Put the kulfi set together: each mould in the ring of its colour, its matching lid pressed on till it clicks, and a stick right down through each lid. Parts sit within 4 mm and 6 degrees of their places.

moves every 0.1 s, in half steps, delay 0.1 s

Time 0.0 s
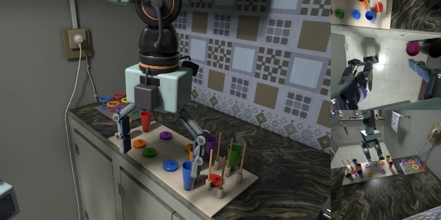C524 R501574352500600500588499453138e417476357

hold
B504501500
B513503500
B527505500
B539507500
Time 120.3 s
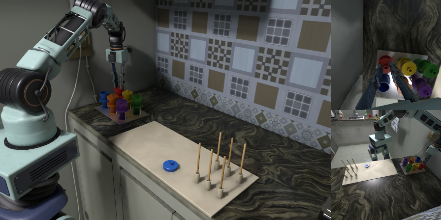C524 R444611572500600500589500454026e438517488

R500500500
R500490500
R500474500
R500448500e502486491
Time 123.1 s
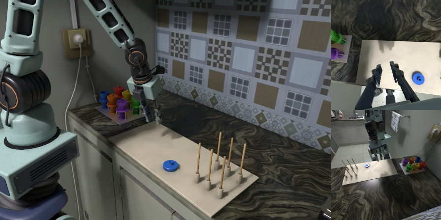C524 R495607465518593533587500451030e433475414

R544526406505502497500
R544528412503500497500
R542528417501500498500
R534526429501500498500
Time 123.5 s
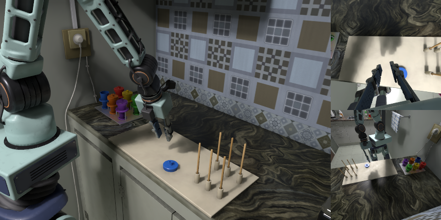C524 R504613445520591536587500450030e440480398

R526524446
R517520465
R508514481
R502508491
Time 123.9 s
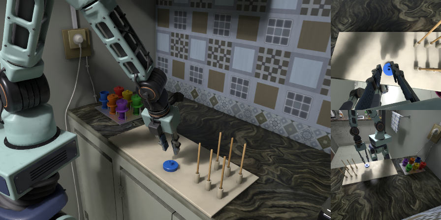C524 R509618434521591537587501451030e445485389

hold
hold
hold
R501510498
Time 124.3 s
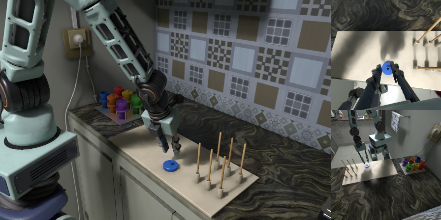C524 R509619433521591537587500450030e446485388

R503522500
R503536500
R500542500
R500534500
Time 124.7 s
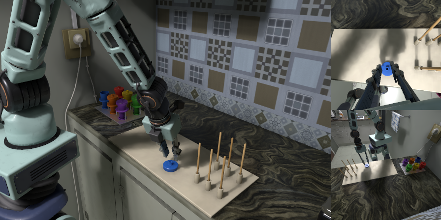C524 R510625433521591537587500450030e450488386

R500522500
hold
hold
R500500500500500500480
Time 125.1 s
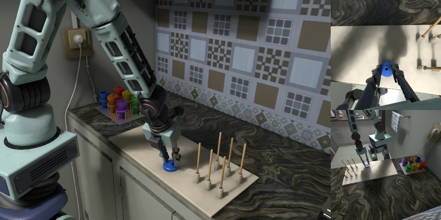C524 R510629433521591537587500450030e454491384

hold
hold
hold
hold
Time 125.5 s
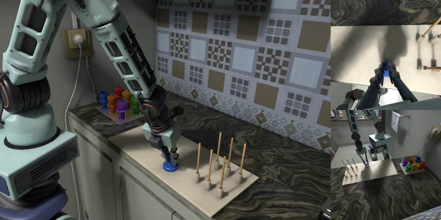C524 R510629433521591537587500450014e454491384

hold
R500500500500500500496
R500500500500500500505
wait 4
R497488503
R494476510
R481462528
R467454551
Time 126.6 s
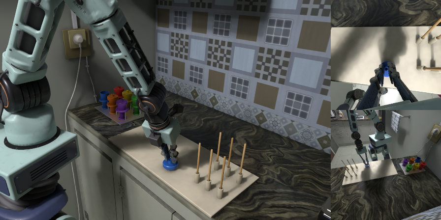C524 R509626434521591537587500450014e452489386

R456454570500496500500
R448458582500494500500
R444464587500492500500
R443470588502490501500
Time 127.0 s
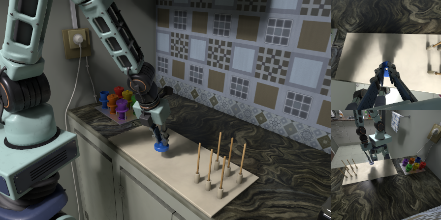C524 R500616449520591537588500452014e442481397

R443472588502488501500
R444474589502486501500
R443476591502484501500
R443478591502484501500
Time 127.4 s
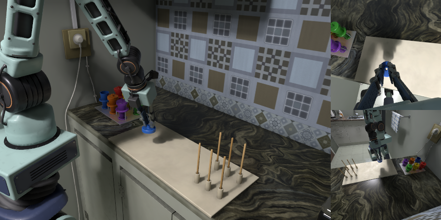C524 R488610468517591538591500459014e434476408

R442478592502484501500
R443480591503482500500
R443482591503482500500
R445484592502482501500
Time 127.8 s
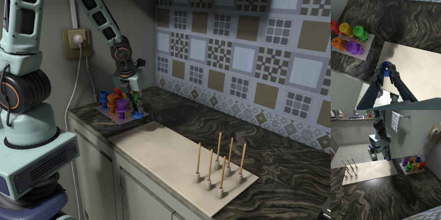C524 R475605488512591540596500471014e429474418

R443484594500482500500
R442484592500482500500
R441486594502482501500
R442488592502482501500
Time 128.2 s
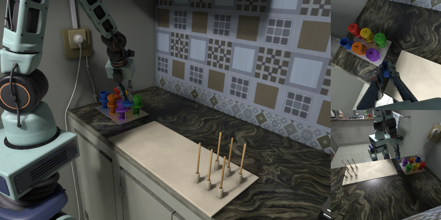C524 R463601509507591541599500484014e429475426

R442488592502484501500
R441488594501486498500
R442490592501488498500
R440492591502488501500
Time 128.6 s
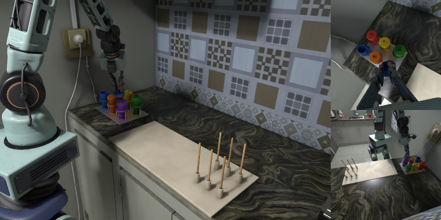C524 R450599529502591542600500496014e431477436

R442494590502490501500
R446496588503494500500
R451500576501496498500
R462502560
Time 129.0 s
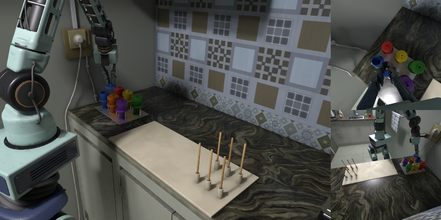C524 R438597549498591542600500503014e431482450

R476506537
R486508522
R494506510
hold
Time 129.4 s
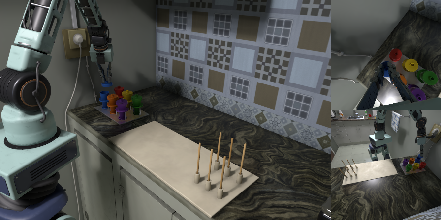C524 R431599559499591542600500504014e429485458

hold
hold
R495504496502500501500
R488512495503500503500
